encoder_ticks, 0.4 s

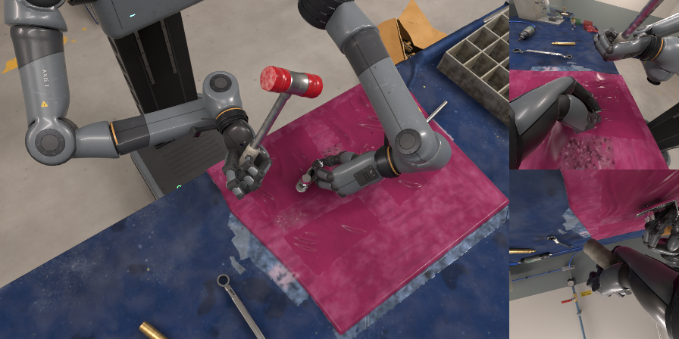R joints 43 35 -70 108 -36 -91 -38, 587 -95 139, 69 -63 35, 70 46 -55, 0, tips 27 57 111, 25 42 66, 6 43 65, -13 36 61. L joints 75 24 -53 27 117 -103 -40, 592 107 37, -70 -6 -71, -20 97 11, 0, tips 17 -40 122, 24 -53 124, 6 -53 124, -14 -43 56. Torso joints 630. Camera 873 -242 862, -38 24 -89, 54 84 0
2533,2445,1252,3282,1638,1018,1618,0,27,57,111,25,42,66,6,43,65,-13,36,61,2903,2320,1444,2361,3383,873,1588,0,17,-40,122,24,-53,124,6,-53,124,-14,-43,56,630

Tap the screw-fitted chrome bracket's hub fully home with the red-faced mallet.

2510,2345,1242,3206,1575,1028,1792,0,28,69,103,25,42,60,6,40,63,-13,38,53,2905,2314,1443,2351,3379,873,1587,0,24,-78,99,23,-43,120,6,-33,112,-13,-43,56,631
